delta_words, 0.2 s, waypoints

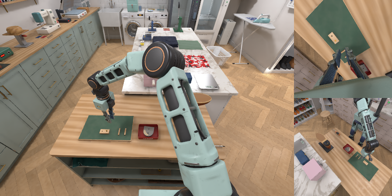R -219 627 475, 1 100 0, 39 0 92, 20. Base. Camera 765, 0 69 72, 100 0 0

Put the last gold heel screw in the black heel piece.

R left 33 down 40 near 13 ccw 18 B500500500
